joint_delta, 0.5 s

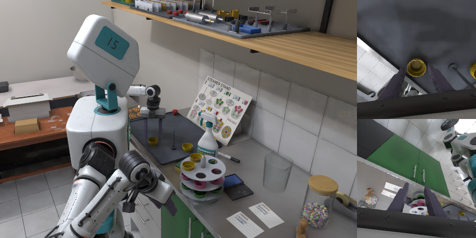R joints 135 114 -88 131 120 -105 -17, 263 -369 212, 34 37 -86, -73 68 0, 44. L joints 117 104 -112 135 96 -95 -70, 257 372 47, -3 -14 -99, 98 -22 0, 65. Torso joints 385. Base. Camera 197 -1117 878, 12 89 -43, 99 -12 2

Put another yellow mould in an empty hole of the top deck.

R500499500500500500501500 L487501488499484519495480
